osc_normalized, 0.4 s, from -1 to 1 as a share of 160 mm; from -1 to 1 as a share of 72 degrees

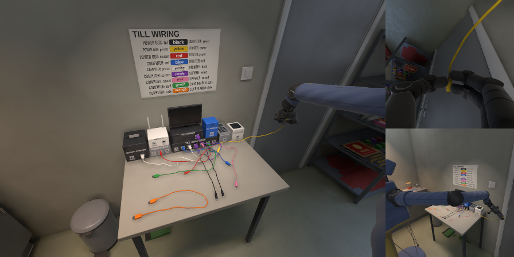R 870 -950 945, 38 -56 -74, 82 57 -1, 2, tips 0 -14 159, 15 8 161, -15 12 161. Base. Head -17 32. Camera 141 -36 1500, 81 -24 -54, -29 -96 -1

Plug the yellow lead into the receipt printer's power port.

[0.126, -0.049, -0.444, -0.012, -0.008, 0.003, 0.99, 0.000, 0.000, 0.000, 0.000, 0.000, 0.000, 0.000, 0.000, 0.000, 0.000, 0.000, 0.000, 0.000, 0.000]
